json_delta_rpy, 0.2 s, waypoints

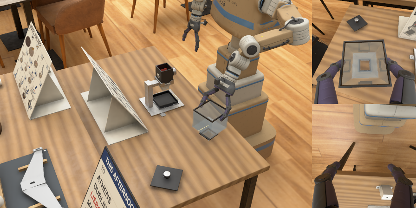R 260 -121 81, 19 0 -98, -1 100 0, 120, tips 0 -69 146, 0 68 146. L 535 521 158, 59 16 -79, 27 -96 0, 97, tips 0 58 146, 0 -56 147. Base. Camera 1273 1507 1171, -34 -70 -63, -90 45 -1

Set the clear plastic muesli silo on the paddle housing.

{"right": {"position": {"x": -0.3, "y": -0.6, "z": 0.0}, "rotation": {"roll": 0.1, "pitch": 0.0, "yaw": 0.0}, "thumb": {"thumb_x": 0.0, "thumb_y": 0.1, "thumb_z": 0.0}, "index": {"index_x": 0.0, "index_y": 0.1, "index_z": -0.1}}, "left": {"position": {"x": 4.3, "y": -67.4, "z": 68.4}, "rotation": {"roll": -0.2, "pitch": -0.1, "yaw": 0.2}, "grip": 0.65, "thumb": {"thumb_x": 0.0, "thumb_y": -30.1, "thumb_z": -0.7}, "index": {"index_x": 0.0, "index_y": 46.5, "index_z": -6.9}}, "base": {"forward": -0.3, "left": -0.2, "turn_left": 0.0}}
